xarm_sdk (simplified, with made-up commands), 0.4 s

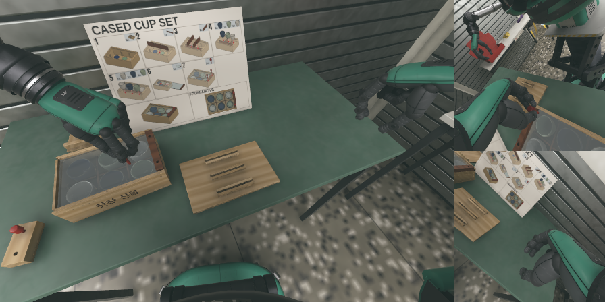R 380 -330 1001, 0 1 -100, 91 42 0, 30, tips 15 24 124, 24 69 125, 7 69 125, -10 40 66, -21 39 60. L 375 173 958, -4 -7 -100, 33 94 -8, 6, tips 16 -37 124, 24 -56 125, 6 -59 125, -10 -41 58, -20 -38 54. Base. Camera 147 -9 1256, 58 -8 -81, -10 -99 2
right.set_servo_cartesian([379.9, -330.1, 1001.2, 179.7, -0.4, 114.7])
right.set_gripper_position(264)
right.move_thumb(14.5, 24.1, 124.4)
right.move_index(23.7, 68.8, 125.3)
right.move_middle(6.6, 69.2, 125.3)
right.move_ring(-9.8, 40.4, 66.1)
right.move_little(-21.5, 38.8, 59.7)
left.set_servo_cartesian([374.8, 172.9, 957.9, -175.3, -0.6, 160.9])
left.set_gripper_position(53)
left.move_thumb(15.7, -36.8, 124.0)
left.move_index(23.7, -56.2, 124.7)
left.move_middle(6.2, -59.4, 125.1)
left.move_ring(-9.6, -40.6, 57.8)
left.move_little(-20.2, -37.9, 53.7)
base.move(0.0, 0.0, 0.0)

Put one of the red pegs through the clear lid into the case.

right.set_servo_cartesian([379.9, -330.2, 1001.4, 179.7, -0.5, 114.7])
right.set_gripper_position(260)
right.move_thumb(14.7, 24.1, 124.4)
right.move_index(23.7, 68.3, 125.3)
right.move_ring(-9.8, 40.4, 66.3)
right.move_little(-21.3, 38.6, 59.4)
left.set_servo_cartesian([408.9, 112.5, 939.4, -175.0, -0.1, 165.2])
left.set_gripper_position(0)
left.move_thumb(15.7, -44.7, 121.7)
left.move_index(23.2, -54.0, 123.9)
left.move_middle(6.0, -53.6, 122.5)
left.move_ring(-9.9, -40.8, 57.8)
left.move_little(-19.4, -37.8, 54.0)
base.move(0.0, 0.1, 0.0)
